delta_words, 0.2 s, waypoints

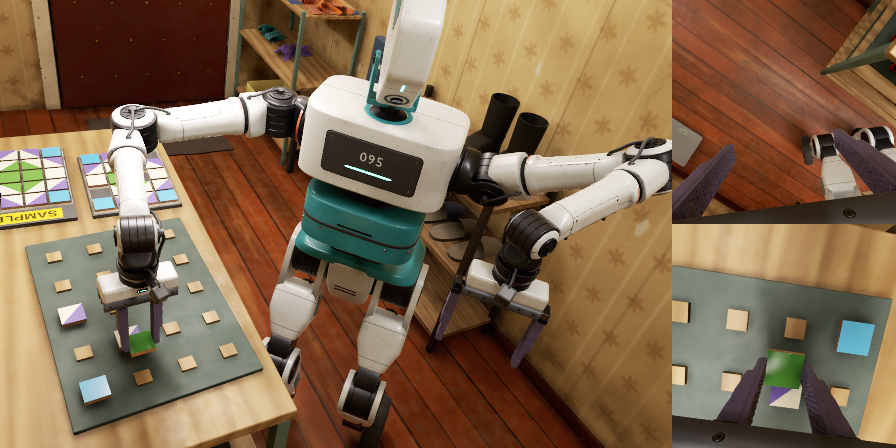R -221 905 748, 0 100 -1, -86 -1 -51, 45. L 393 755 698, 0 100 0, -95 0 31, 128. Base. Camera 971, 11 60 79, 98 -17 0

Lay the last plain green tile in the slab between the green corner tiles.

R left 17 up 5 away 52 tipaway 1 cw 1 close 10 L right 0
